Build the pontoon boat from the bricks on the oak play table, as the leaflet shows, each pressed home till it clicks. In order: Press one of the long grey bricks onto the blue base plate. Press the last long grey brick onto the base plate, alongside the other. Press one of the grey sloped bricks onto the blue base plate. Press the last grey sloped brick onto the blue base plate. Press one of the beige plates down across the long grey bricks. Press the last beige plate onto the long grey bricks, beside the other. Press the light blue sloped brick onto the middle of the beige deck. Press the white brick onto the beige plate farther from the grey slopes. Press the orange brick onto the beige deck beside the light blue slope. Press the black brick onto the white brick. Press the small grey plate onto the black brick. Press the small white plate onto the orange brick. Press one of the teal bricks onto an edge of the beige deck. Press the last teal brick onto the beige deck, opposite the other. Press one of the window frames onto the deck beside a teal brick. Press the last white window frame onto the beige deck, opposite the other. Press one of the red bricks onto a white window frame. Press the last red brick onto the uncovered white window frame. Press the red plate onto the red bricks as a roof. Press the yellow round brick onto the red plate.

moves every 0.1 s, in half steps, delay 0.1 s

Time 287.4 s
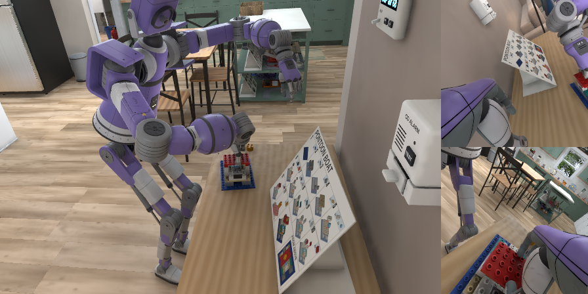C532 R504665498500600500493500600030t516516607i516578608m507545563r490542556e447604436 L556622538501600500470500596026t515482624i515425625m507456574r490460566e517574627

hold
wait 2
R499508499
R499500499t500504500i500496500r500501500
R499496499t500501500i500499500r500501500
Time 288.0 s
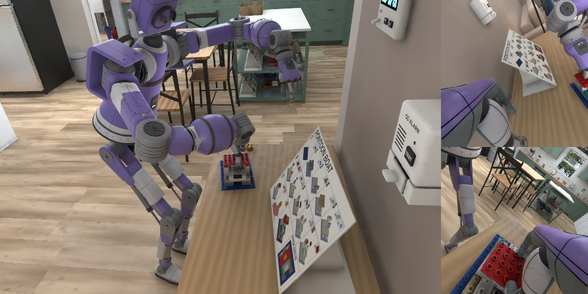C532 R503665498500600500493500600030t516516608i516578608m507545563r490543556e447604436 L557622538501600500470500596026t515482624i515425625m507456574r490460566e517574627

R500494500t500499500i500500499r500499500e504490498
R500492500t500498501i500501500r500499500
R500492500t499498502i499502502
R500492500t499498503i499503504m500499503r500499502
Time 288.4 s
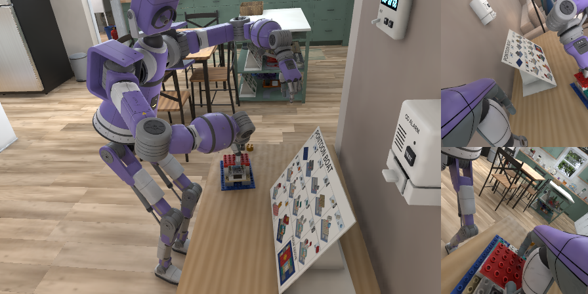C532 R503664498500600500493500600032t516514609i516579609m507545563r490542556e448603436 L556622538501600500470500596026t515482624i515425625m507456574r490460566e517574627

R500488500m500500506r500499505
R500470500t500499501m500500506r500499505
R501454499m500500506r500499506
R500466500m500499505r500499505
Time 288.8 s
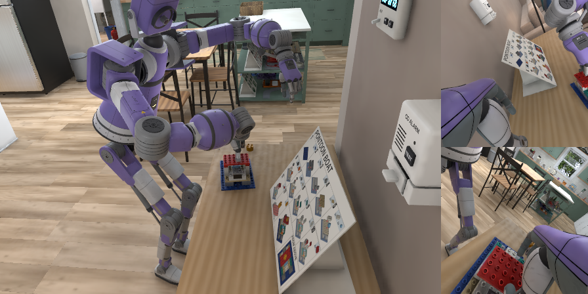C532 R503657498500600500493500600035t515513611i515581612m507544571r490540563e448601435 L557622538501600500470500596026t515482624i515425625m507456574r490460566e517574627

R500486500
Rm500500502
Rr500500501
hold
Rt500498503i500503504
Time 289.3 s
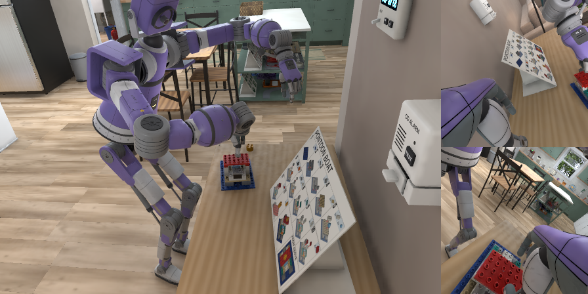C532 R503656498500600500493500600035t515513611i515581612m507544574r490540566e448600435 L557622538501600500470500596026t515482624i515425625m507456574r490460566e517574627

Rt502491510i499511511
Rt502483512i500519511
Rt499480508i501516507
Rt499486503
Rt499493500i501504500
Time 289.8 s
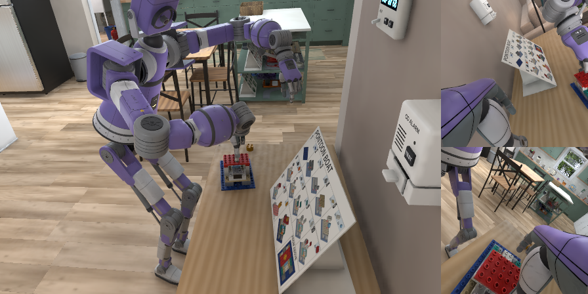C532 R503656498500600500493500600068t516490624i515603624m507544574r490540566e448600435 L557622538501600500470500596026t515482624i515425625m507456574r490460566e517574627

Rt499497499
hold
R500500503t500502501i500497501
R505494513500502500500t500508501i500492501
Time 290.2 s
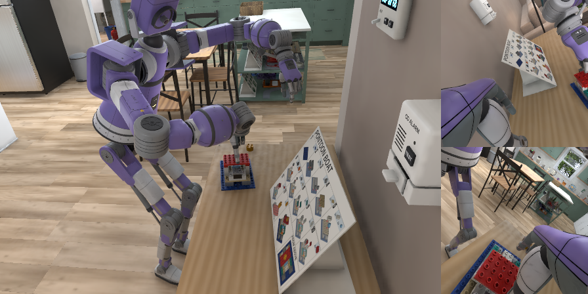C532 R503656498500600500493500600070t515488623i515603625m507544574r490540566e448600435 L557622538501600500470500596026t515482624i515425625m507456574r490460566e517574627

R511488529501504499500t500514501i500488500
R520480552501508499500t500513501i500489500
R525478573500510500500i500490500e546492529
R530478588499510501500i500488500e558490540
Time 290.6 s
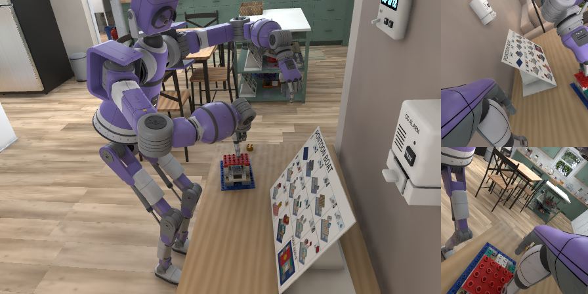C532 R507653506500600501497499600049t515503627i516589625m507544574r490540566e454599438 L556622538501600500470500596026t515482624i515425625m507456574r490460566e517574627

R531482594500510503500t500502498i500489500e564492548
R529492595500512506500t500508499i500496500
R529500598502514504500t500510500i500498500
R528518597501516501500t499500500i500498500
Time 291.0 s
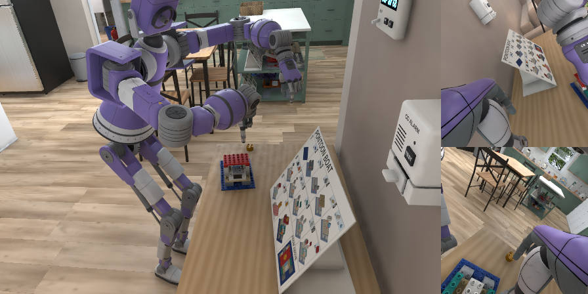C532 R513650526497600500505500600037t515509624i516579626m507544574r490540566e467599450 L557622538501600500470500596026t515482624i515425625m507456574r490460566e517574627

R523538590500518500500t500502500i500493499m500500499r500500499
R519560577500520497500t500501500i499499500m500500501r500501500e528524553
R515572566501522496500t500504500
R510568551501520496500t500505500i500503500r500500501
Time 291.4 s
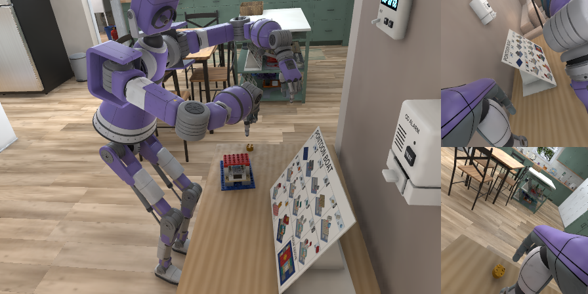C532 R518660544497600500519500598032t515512625i515575625m507544574r490540566e474604462 L557622538501600500470500596026t515482624i515425625m507456574r490460566e517574627

R507560539500514494500i500497500m500500499r500499500
R504548522498508496500i500501500m499500500
R503534508500504497500
R501518501i500502500 L500500500
